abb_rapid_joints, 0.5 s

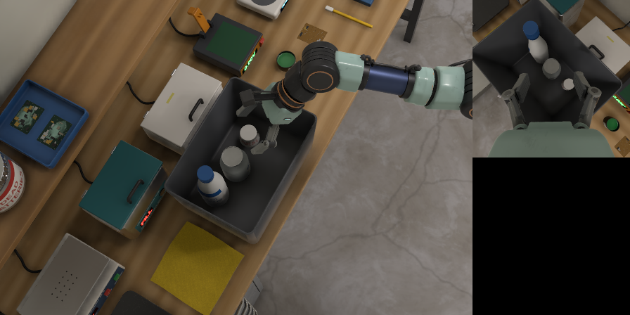R joints -22 11 92 20 -67 151, 480 270 198, 43 51 -75, 76 -65 0, 79. Torso joints 455. Camera 149 627 1392, 26 -23 -94, -86 -50 -11
MoveAbsJ [-21.9,11.3,92.2,19.7,-66.7,150.5], vmax, fine, tool0;
g_MoveTo 78.9;
Set_torso [455.3];

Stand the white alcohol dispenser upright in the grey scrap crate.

MoveAbsJ [-17.9,5.4,107.4,22.9,-74.2,149.6], vmax, fine, tool0;
